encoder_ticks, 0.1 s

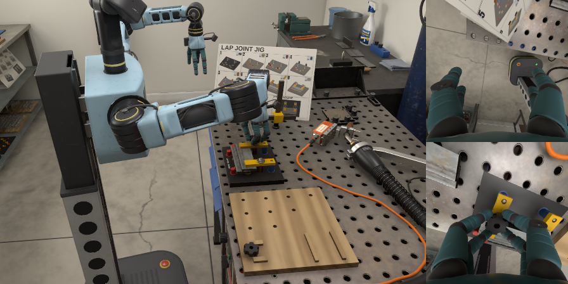R joints 104 12 -109 81 -74 77 -36, 490 -8 82, -1 0 -100, 19 -98 0, 14, tips 19 -14 130, 19 16 130, -19 14 130, -19 -15 131. L joints 3 106 9 109 -71 96 -69, 387 418 207, 0 0 -100, 0 -100 0, 112, tips 19 66 131, 19 -66 131, -19 -66 131, -19 66 131. Torso joints 671. Base. Camera 47 -1071 777, 22 82 -53, 96 -27 -1
3226,2186,811,2969,1208,2925,1633,14,19,-14,130,19,16,130,-19,14,130,-19,-15,131,2084,3249,2150,3289,1237,3141,1262,112,19,66,131,19,-66,131,-19,-66,131,-19,66,131,671,0,0,2048

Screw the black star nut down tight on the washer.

3252,2177,780,2971,1235,2903,2044,0,18,-1,124,19,-4,121,-19,-7,120,-19,7,120,2082,3250,2151,3289,1238,3140,1262,112,19,66,131,19,-66,131,-19,-66,131,-19,66,131,670,0,0,2048
